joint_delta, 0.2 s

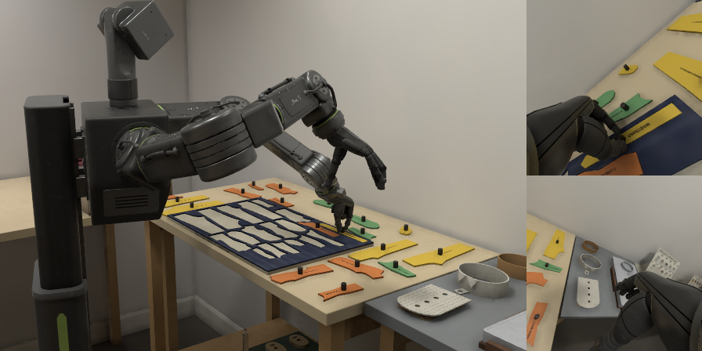R joints 147 74 -127 125 79 -81 65, 457 -322 1121, 0 1 -100, 96 -29 0, 81, tips 13 -10 103, 18 89 104, 3 90 105, -11 90 102, -24 88 86. L joints 92 17 -116 78 56 -69 102, 632 96 879, 1 2 -100, -90 -45 -2, 5, tips 12 -27 105, 13 -52 106, 5 -37 61, -8 -33 55, -18 -33 49. Torso joints 712. Base. Camera -68 -1404 1432, 29 93 -24, 95 -30 0

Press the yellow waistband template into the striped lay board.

R500501500500500500500500t500500500 L515496512501514496472508t500507500i499493500m500500500r500500500l500500501
